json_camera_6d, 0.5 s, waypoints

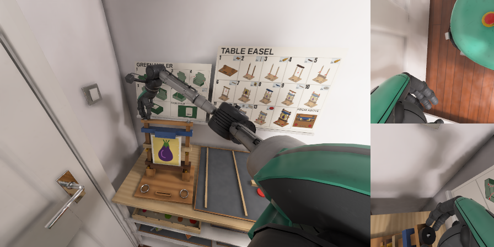R -193 -39 608, 3 95 32, -70 -21 68, 31, tips 15 24 124, 24 70 125, 6 69 125, -10 41 66, -21 39 60. L -301 980 254, 26 95 -16, 51 -28 -81, 25, tips 15 -27 124, 21 -67 126, 4 -66 125, -12 -68 122, -27 -70 109. Base. Head -36 31. Camera 1451, 1 -85 -53
{"right": {"position": [-0.193, -0.039, 0.608], "rotation": [-0.710, 0.244, -0.661, -0.704, -0.211, 0.678], "gripper": 0.031, "thumb": [0.015, 0.024, 0.124], "index": [0.024, 0.070, 0.125], "middle": [0.006, 0.069, 0.125], "ring": [-0.010, 0.041, 0.066], "little": [-0.021, 0.039, 0.060]}, "left": {"position": [-0.301, 0.980, 0.254], "rotation": [0.819, -0.124, 0.561, 0.514, -0.277, -0.812], "gripper": 0.025, "thumb": [0.015, -0.027, 0.124], "index": [0.021, -0.067, 0.126], "middle": [0.004, -0.066, 0.125], "ring": [-0.012, -0.068, 0.122], "little": [-0.027, -0.070, 0.109]}, "base": [0.000, 0.000, 0.000], "head": [-0.627, 0.542]}

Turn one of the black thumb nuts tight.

{"right": {"position": [-0.194, -0.039, 0.610], "rotation": [0.006, 0.369, -0.929, -0.999, 0.036, 0.008], "gripper": 0.030, "thumb": [0.015, 0.024, 0.124], "index": [0.024, 0.070, 0.125], "middle": [0.006, 0.069, 0.125], "ring": [-0.010, 0.041, 0.065], "little": [-0.022, 0.039, 0.059]}, "left": {"position": [-0.301, 0.980, 0.253], "rotation": [0.819, -0.124, 0.560, 0.514, -0.277, -0.812], "gripper": 0.025, "thumb": [0.015, -0.026, 0.124], "index": [0.021, -0.067, 0.125], "middle": [0.004, -0.066, 0.125], "ring": [-0.012, -0.068, 0.122], "little": [-0.027, -0.070, 0.109]}, "base": [0.000, 0.000, 0.000], "head": [-0.625, 0.542]}
